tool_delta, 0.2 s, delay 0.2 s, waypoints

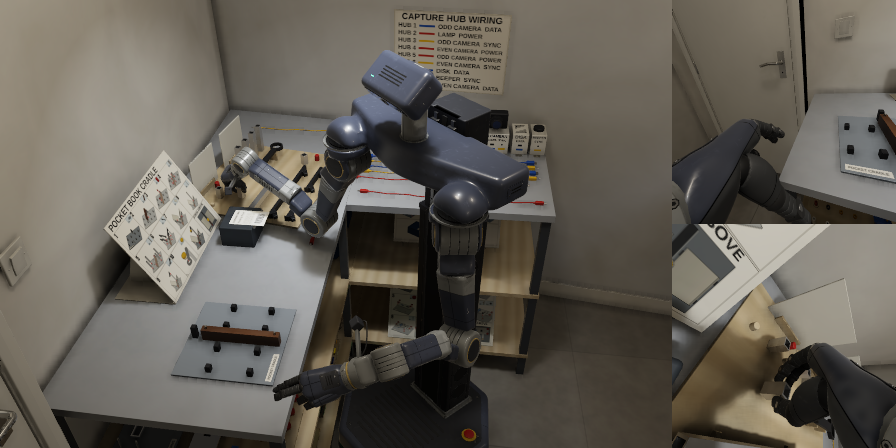R -398 1209 1859, 22 89 41, -87 -1 50, 15, tips 15 32 124, 24 62 125, 6 63 125, -10 42 56, -22 41 51. L -136 1144 928, -45 80 38, 86 28 43, 96, tips 15 12 123, 23 -106 124, 6 -106 125, -10 -40 66, -21 -39 60. Base. Camera 1260, -3 60 80, 100 5 0

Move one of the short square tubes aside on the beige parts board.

R504499508500500500486t502515495i499491497m500493497r500500500l501499501 L500500500t500500500i499500500m500500500r500500500l500500501 B500500500
